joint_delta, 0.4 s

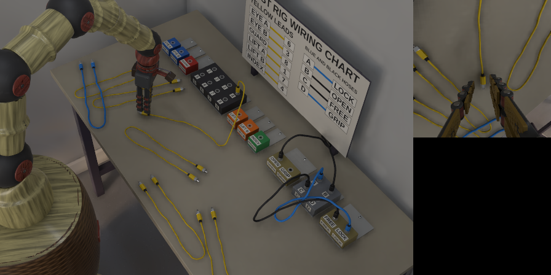R joints -50 19 58 65 9 39 -111, 388 464 61, -9 5 -100, -45 -89 0, 33. Torso joints 312. Base. Camera 354 -866 1502, 11 62 -78, 99 -17 1

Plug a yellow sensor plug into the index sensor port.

R503504502499511497494500 B500500500
